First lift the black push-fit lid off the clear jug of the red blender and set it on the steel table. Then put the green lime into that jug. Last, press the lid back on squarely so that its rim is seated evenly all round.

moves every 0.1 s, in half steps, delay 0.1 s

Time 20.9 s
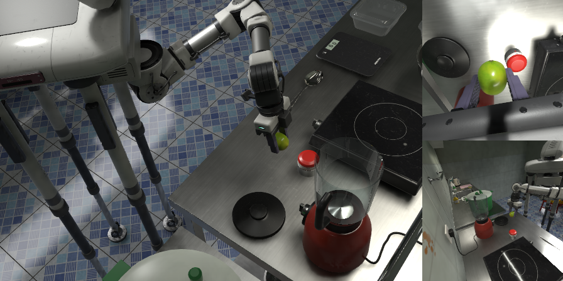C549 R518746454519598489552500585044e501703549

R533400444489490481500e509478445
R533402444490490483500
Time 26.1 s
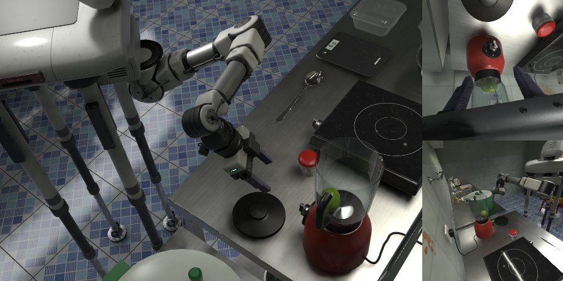C549 R503736418559581493513500599072e503697506

R453594518
R455590517e514534487
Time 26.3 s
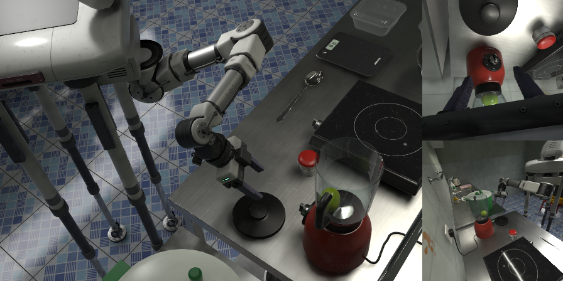C549 R498746420559581493512500599072e504700505

R460582515e513534485
R465572515e508528485
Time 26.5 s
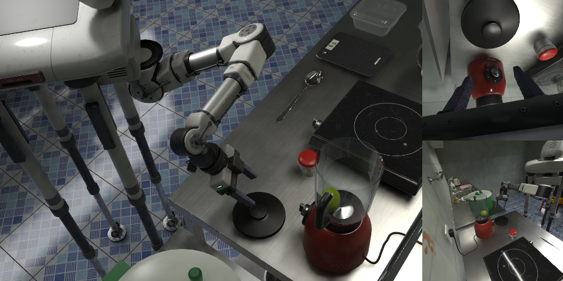C549 R494755422559581493513500599072e506704504

R470562512e506526484
R474554510
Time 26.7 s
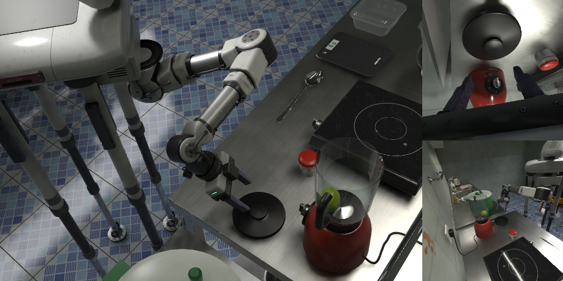C549 R490762423559581493513500599072e506706502

R477546509
R483536506
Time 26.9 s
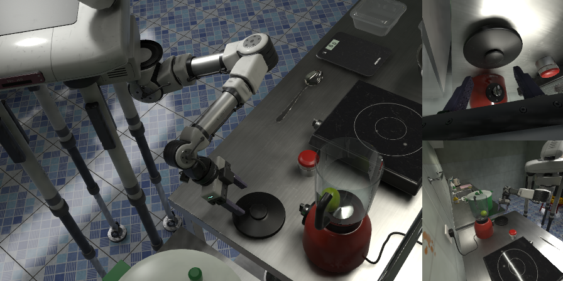C549 R487768424558581493513500599072e507708501

R490520503
hold
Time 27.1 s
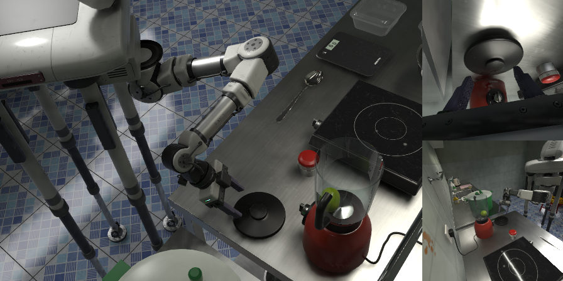C549 R486771425558581493513500599072e507709500

hold
hold
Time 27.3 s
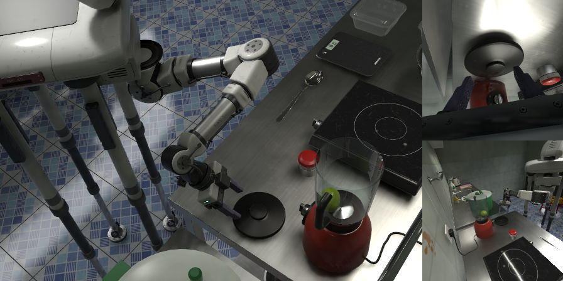C549 R486771425558581493513500599072e507709500

R520508499
R539516497
R552524497500498500500
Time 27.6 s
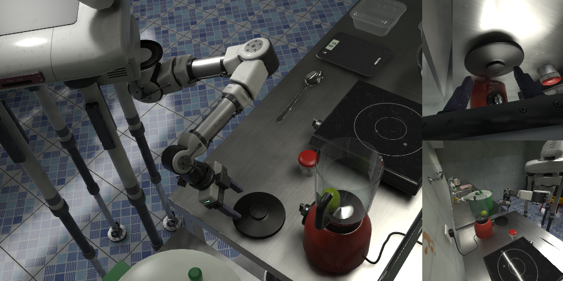C549 R488772424558581493513500599072e508710502

R552528497
R545532496
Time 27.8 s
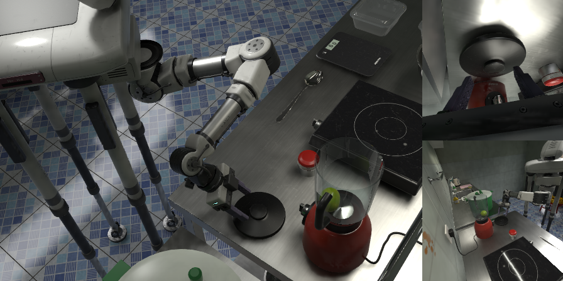C549 R495776424558581494512499599072e509712504

R534532497
R521528499
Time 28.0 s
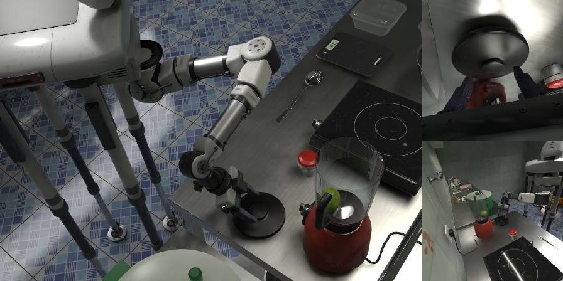C549 R499779424558581494512499599072e509713505

R513522500
hold
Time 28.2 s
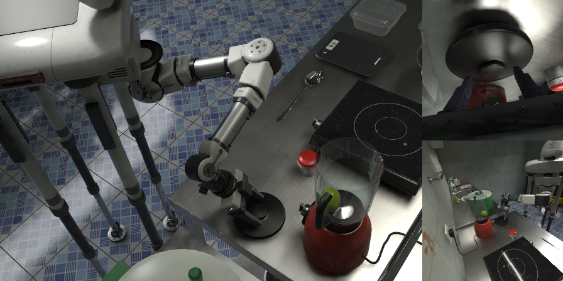C549 R500781424558581493512500599072e510715505

hold
R500500500
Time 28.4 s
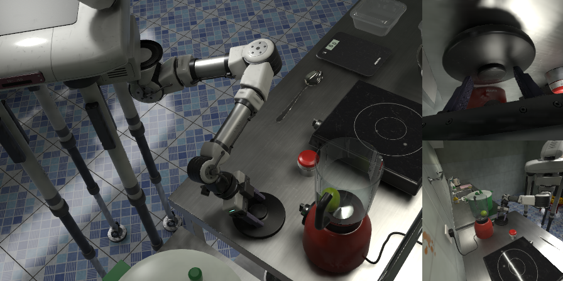C549 R501782424558581493512500599072e510715505

R500500500500500500460
R500500500500500500460
R500500500500500500460
hold
